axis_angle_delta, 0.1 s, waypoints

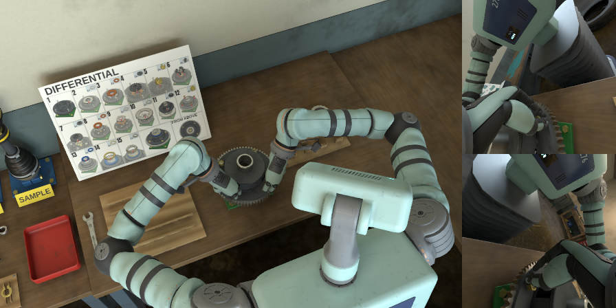R 403 -22 95, 12 12 -99, -70 71 0, 5, tips 16 26 106, 13 49 106, 5 37 63. L 417 90 94, 12 -12 -99, 71 70 0, 0, tips 12 -33 103, 14 -46 104, 6 -36 61. Base. Camera -86 269 1180, 49 -18 -85, -37 -93 -1

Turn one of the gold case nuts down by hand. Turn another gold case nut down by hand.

right position: 0.4 -1.5 0.0; rotation: 0.30 -0.09 -0.95 0.8; gripper: 0.0; thumb: -0.4 0.6 -0.1; index: 0.0 0.0 0.1; middle: 0.0 0.0 0.0
left position: -1.5 -1.9 0.0; rotation: -0.19 0.33 0.93 0.5; thumb: 0.0 0.3 0.1; index: -0.1 -0.2 0.1; middle: 0.0 0.0 0.2
base: 0.0 0.0 0.0
